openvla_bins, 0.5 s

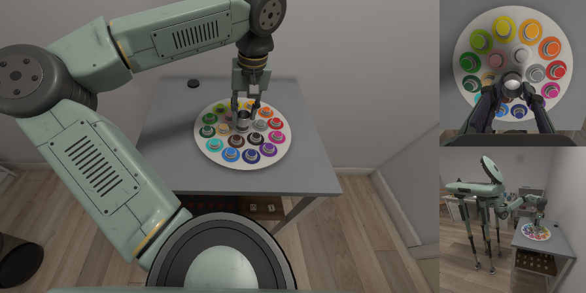R 69 -94 512, 0 60 80, 100 2 -1, 38. Base. Head 1 53. Camera 1225, 0 -60 -80

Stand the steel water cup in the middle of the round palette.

129 131 133 128 127 129 2 128 128 128 128 128
